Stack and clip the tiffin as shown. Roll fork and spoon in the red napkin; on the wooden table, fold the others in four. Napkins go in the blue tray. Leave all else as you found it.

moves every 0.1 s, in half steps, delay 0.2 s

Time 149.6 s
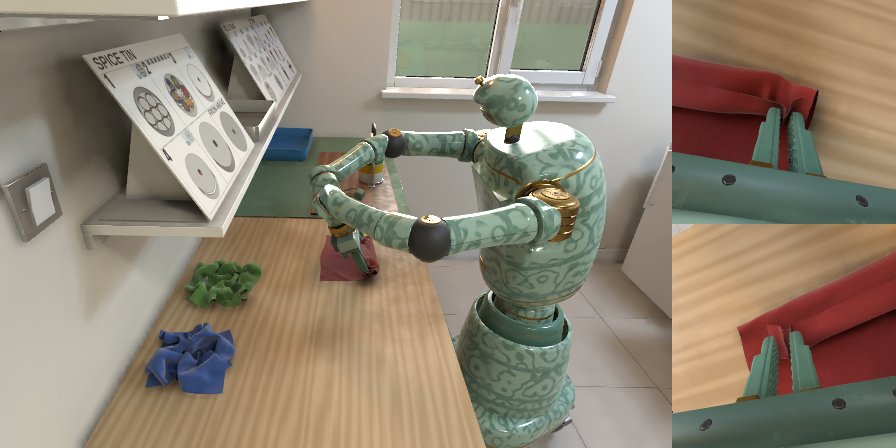C528 R521669536553585500485509402014e545606583 L521667491543590501500501400013e549612440

R498498504500500502505 L498498496500500502505
R498498504
R498498504500500504505 L498500496500500502505
R498500504 L498500496
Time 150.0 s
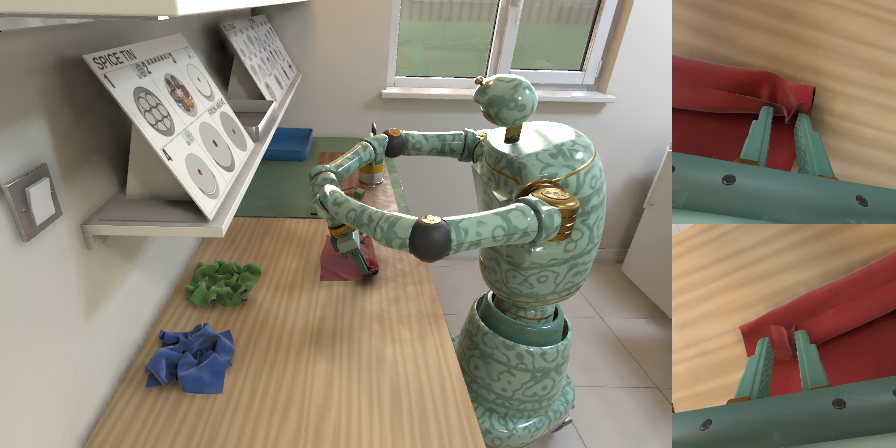C528 R521669537553585500485509402024e545606583 L521667491542591501501501400023e549612440

R498500504500500504500 L498498496
R496498504500500506500 L496498496500500502500
R492496504500500508500 L492496498500500504500
R488496502500500508500 L488496498500500506500
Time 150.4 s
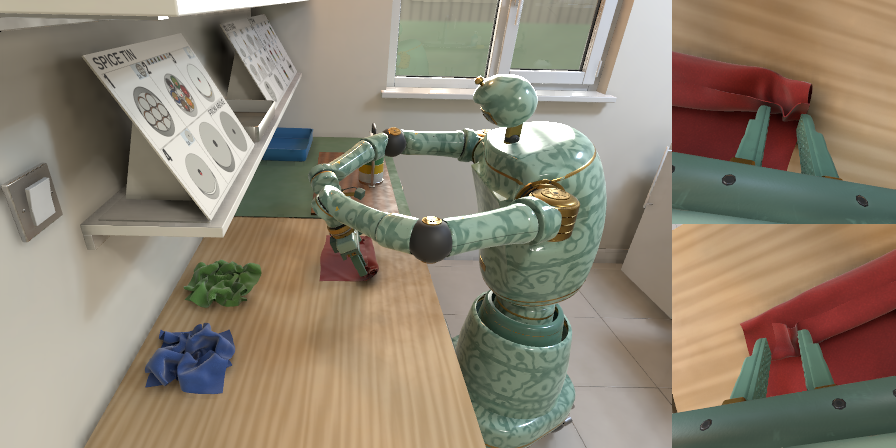C528 R520669538550587500485509402029e545605585 L520667490541591501501501400028e550612440

R486496502500500510503 L486494498500502508503
R486494500500500512500 L486494498500500508500
R486494502500500512500 L486494500500500508500
R486494502500500510500 L486496500500500506500
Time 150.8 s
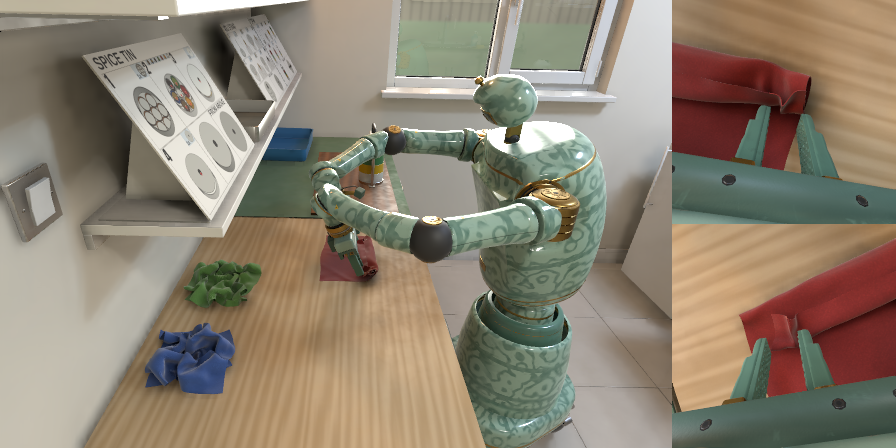C528 R517668538544590500484508402032e545604586 L517666489537593501500501400031e549611440

R486496502500500512500 L486496500500500506500
R488496502500500510500 L488496498500500506500
R490496500500500508500 L490494498500500506500
hold
